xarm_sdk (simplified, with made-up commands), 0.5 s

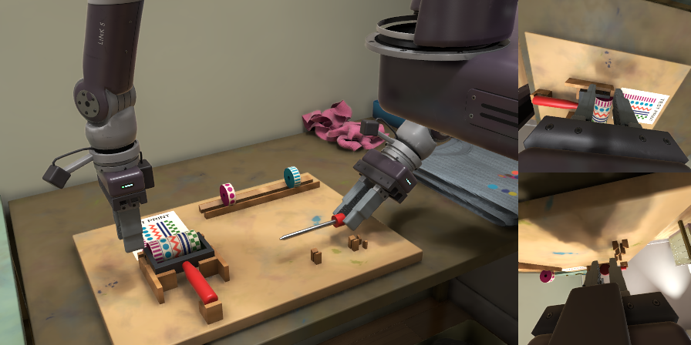R 319 74 67, 6 77 -63, -100 5 -2, 19. L 415 420 101, 0 -1 -100, 100 -5 0, 33. Base. Camera -295 588 529, 79 -44 -43, -51 -86 -4
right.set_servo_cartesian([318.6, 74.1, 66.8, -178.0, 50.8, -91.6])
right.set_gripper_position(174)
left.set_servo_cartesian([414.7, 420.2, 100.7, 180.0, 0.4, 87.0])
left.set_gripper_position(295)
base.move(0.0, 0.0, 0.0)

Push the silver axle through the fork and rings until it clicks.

right.set_servo_cartesian([400.2, 145.2, 57.1, -178.3, 50.7, -91.7])
right.set_gripper_position(0)
left.set_servo_cartesian([415.8, 426.6, 54.9, 180.0, 0.2, 87.0])
base.move(-0.1, 0.1, 0.0)
